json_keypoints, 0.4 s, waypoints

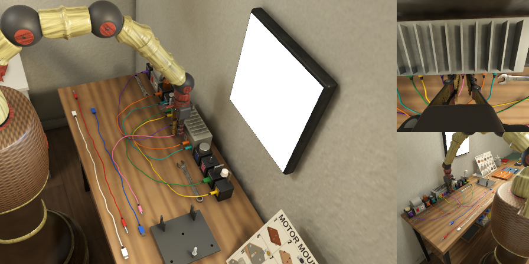R 730 -55 55, 0 0 -100, 2 -100 0, 16. Base. Camera 199 -1050 1290, 37 57 -73, 90 -42 12
{"arm": {"points": [729.6, -55.2, 175.4, 729.4, -37.4, 55.4, 730.0, -73.1, 55.4]}, "base": [0.0, 0.0, 0.000]}

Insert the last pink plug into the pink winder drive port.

{"arm": {"points": [696.6, -78.9, 214.7, 699.7, -46.5, 94.6, 694.1, -112.0, 94.8]}, "base": [-0.1, 0.0, 0.000]}
